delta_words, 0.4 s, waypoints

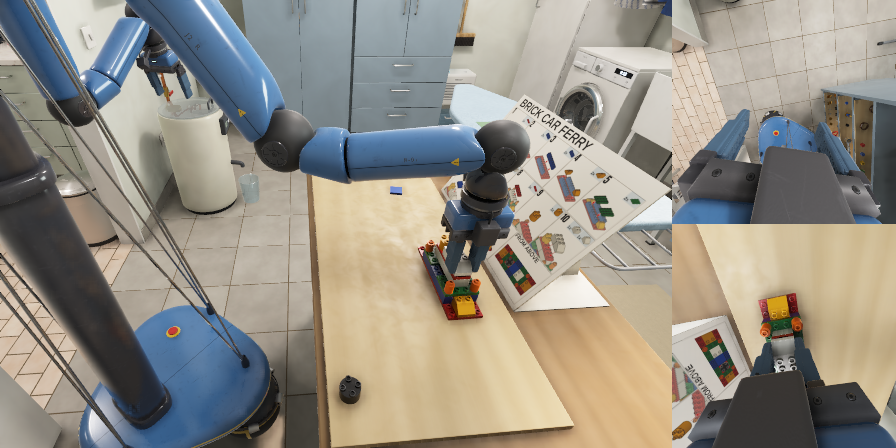R 234 440 463, 0 100 0, -100 0 -9, 30. L -505 372 1153, 8 98 20, 96 -2 -27, 94. Base. Camera 531, 1 61 79, 100 -2 0

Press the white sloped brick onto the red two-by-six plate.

R down 10 tipaway 0 close 30 L left 1 up 1 B500499500
